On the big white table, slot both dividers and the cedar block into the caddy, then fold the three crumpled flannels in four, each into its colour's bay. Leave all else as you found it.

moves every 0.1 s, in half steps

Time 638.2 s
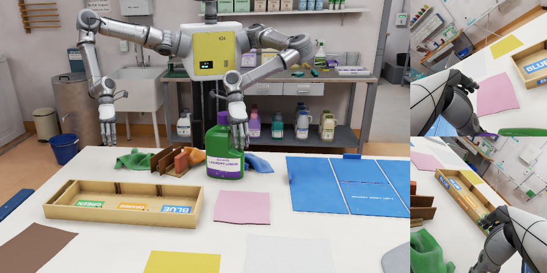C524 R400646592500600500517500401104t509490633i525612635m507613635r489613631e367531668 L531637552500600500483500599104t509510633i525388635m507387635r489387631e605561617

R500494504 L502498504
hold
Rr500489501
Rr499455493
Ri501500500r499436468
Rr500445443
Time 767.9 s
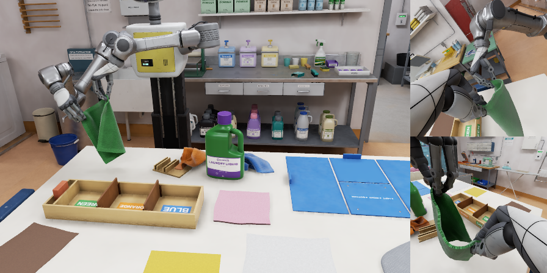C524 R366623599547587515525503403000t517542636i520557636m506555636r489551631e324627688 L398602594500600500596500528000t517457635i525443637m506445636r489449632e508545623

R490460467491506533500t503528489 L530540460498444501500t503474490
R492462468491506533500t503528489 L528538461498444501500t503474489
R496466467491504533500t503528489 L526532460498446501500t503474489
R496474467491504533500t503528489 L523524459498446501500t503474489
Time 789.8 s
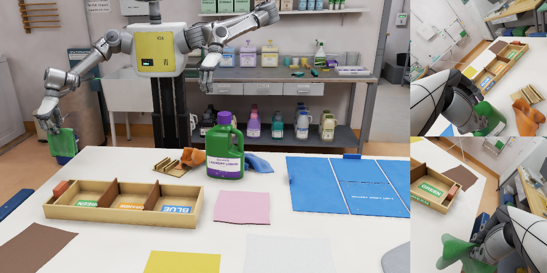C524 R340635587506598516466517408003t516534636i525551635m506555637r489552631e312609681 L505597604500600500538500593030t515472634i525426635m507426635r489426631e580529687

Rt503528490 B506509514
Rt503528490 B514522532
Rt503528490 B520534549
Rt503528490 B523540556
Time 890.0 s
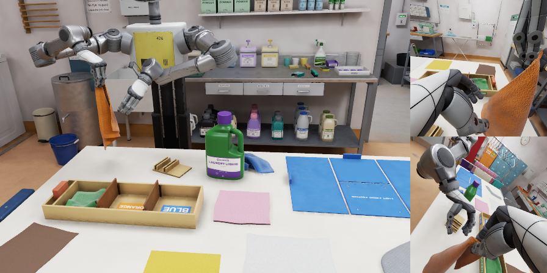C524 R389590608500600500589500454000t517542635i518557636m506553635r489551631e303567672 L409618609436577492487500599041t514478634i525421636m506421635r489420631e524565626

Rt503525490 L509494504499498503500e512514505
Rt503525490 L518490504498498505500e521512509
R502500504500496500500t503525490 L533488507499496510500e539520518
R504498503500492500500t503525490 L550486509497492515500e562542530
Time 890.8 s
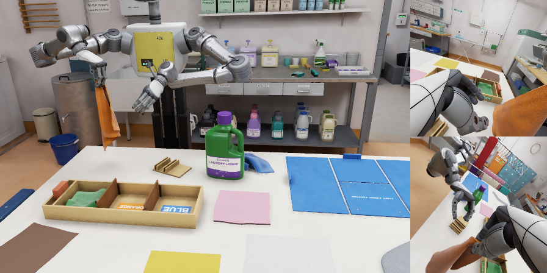C524 R389589608500600500595500468000t517542635i518557636m506553635r489551631e304567671 L426618612425563482478501597034t514474634i525425636m506424636r489424631e545588642

R501500502500458500500t503525490 L578574540491484530500t500499500i500500499e577662656
R501498502500458500500t503525490 L574578540491486530500e565648676
R501496502500464500500t503525490 L563568537493488524500i500499500m500501500e546618666
R499496503500474500500t503525490 L545550528496490518500e526582632
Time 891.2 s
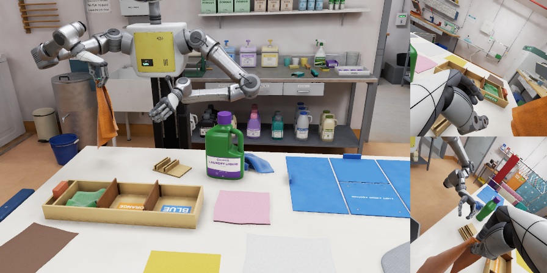C524 R389590608501600500600499497000t517542635i518557636m506553635r489551631e308568666 L441632619416547472468500595032t515473634i525426635m506425635r489425631e559617674

R499498503500484500500t503525490 L526528518497494511500e509548584
Rt503525490 L509514509
R498500501t503525490 L501504502
Rt503525490
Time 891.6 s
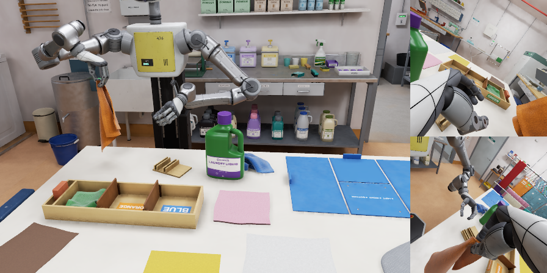C524 R389590608501600500600499504000t517542635i518557636m506553635r489551631e310568665 L444636621415543469466500594032t515473634i525426635m506425635r489425631e561623685

Rt503525490
Rt503525490
Rt503525490
R498498505t503525490 L497496504
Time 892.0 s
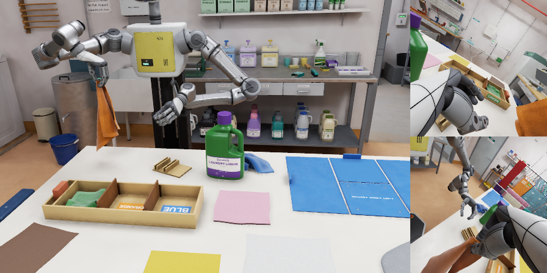C524 R389590608501600500600499504000t517542635i518557636m506553635r489551631e310568665 L444636621415543469466500594032t515473634i525426635m506425635r489425631e561623685

R497498504t503525490
Rt503525490
Rt503525490
Rt503525490
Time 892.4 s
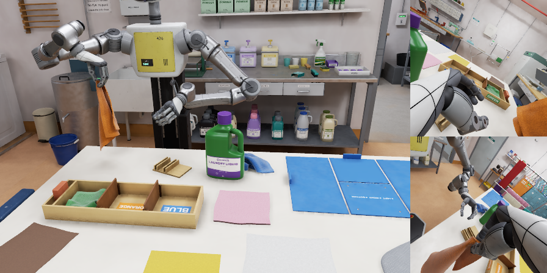C524 R389590608501600500600499504000t517542635i518557636m506553635r489551631e310568665 L444635621415543469466500594032t515473634i525426635m506425635r489425631e560623685

Rt503525490
Rt503525490
Rt503525490
Rt503525490
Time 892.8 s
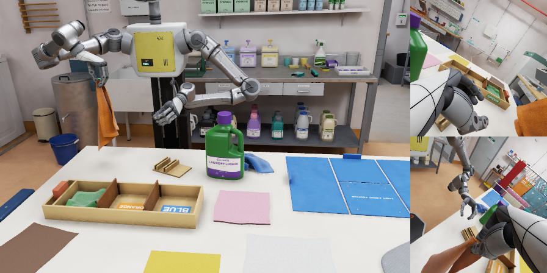C524 R389590608501600500600499504000t517542635i518557636m506553635r489551631e310568665 L444635621415543469466500594032t515473634i525426635m506425635r489425631e560623685

Rt503525490
Rt503525490
Rt503525490
Rt503525490
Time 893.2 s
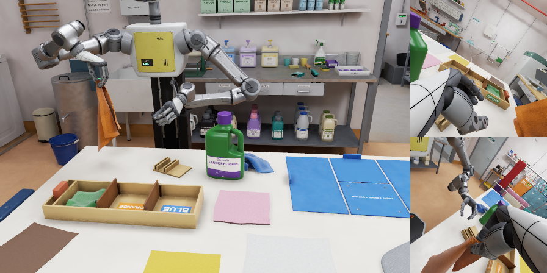C524 R389590608501600500600499504000t517542635i518557636m506553635r489551631e310568665 L444635621415543469466500594032t515473634i525426635m506425635r489425631e560623685

Rt503525490
Rt503525490
Rt503525490
Rt503525490
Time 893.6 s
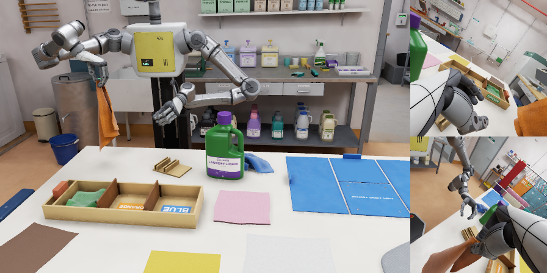C524 R389590608501600500600499504000t517542635i518557636m506553635r489551631e310568665 L444635621415543469466500594032t515473634i525426635m506425635r489425631e560623685

Rt503525490
Rt503525490
Rt503525490
Rt503525490
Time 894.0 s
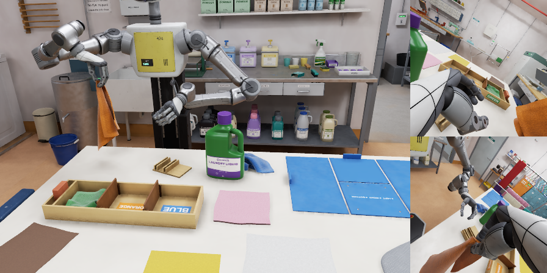C524 R389590608501600500600499504000t517542635i518557636m506553635r489551631e310568665 L444635621415543469466500594032t515473634i525426635m506425635r489425631e560623685

Rt503525490
Rt503525490
Rt503525490
Rt503525490
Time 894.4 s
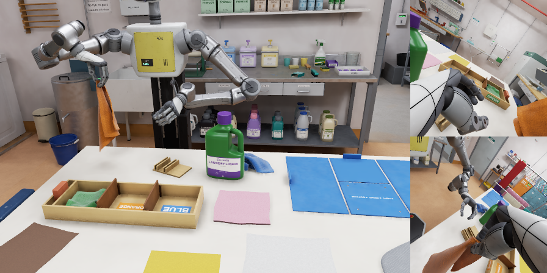C524 R389590608501600500600499504000t517542635i518557636m506553635r489551631e310568665 L444635621415543469466500594032t515473634i525426635m506425635r489425631e560623685

Rt503525490
Rt503525490
Rt503525490
Rt503525490
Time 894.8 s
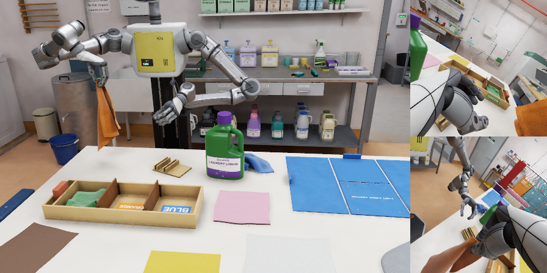C524 R389590608501600500600499504000t517542635i518557636m506553635r489551631e310568665 L444635621415543469466500594032t515473634i525426635m506425635r489425631e560623685

Rt503525490
Rt503525490
Rt503525490
Rt503525490
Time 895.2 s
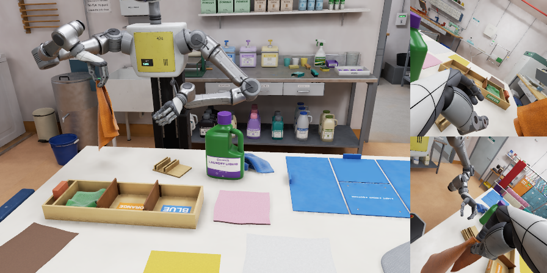C524 R389590608501600500600499504000t517542635i518557636m506553635r489551631e310568665 L444635621415543469466500594032t515473634i525426635m506425635r489425631e560623685

Rt503525490
Rt503525490
Rt503525490
Rt503525490
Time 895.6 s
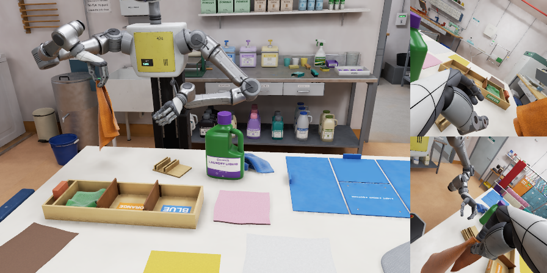C524 R389590608501600500600499504000t517542635i518557636m506553635r489551631e310568665 L444635621415543469466500594032t515473634i525426635m506425635r489425631e560623685

Rt503525490
Rt503525490
Rt503525490
Rt503525490
